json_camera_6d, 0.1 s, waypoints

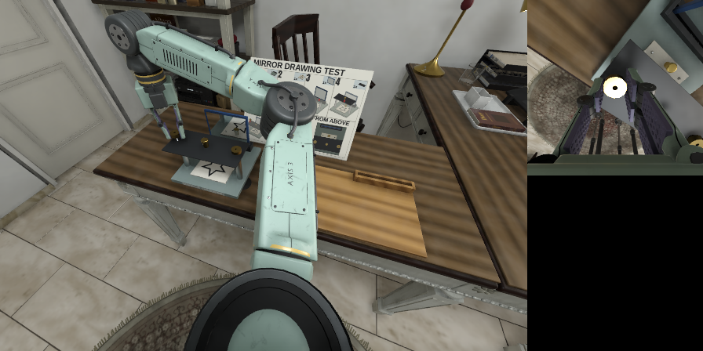R -269 -134 590, 0 66 75, 93 -27 23, 27. Base. Camera 519, 0 -66 -75
{"arm": {"position": [-0.269, -0.134, 0.590], "rotation": [-0.360, -0.704, 0.613, 0.933, -0.273, 0.234], "gripper": 0.027}, "base": [0.000, 0.000, 0.000]}

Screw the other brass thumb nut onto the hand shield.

{"arm": {"position": [-0.269, -0.127, 0.598], "rotation": [-0.359, -0.704, 0.612, 0.933, -0.272, 0.234], "gripper": 0.001}, "base": [0.000, 0.000, 0.000]}
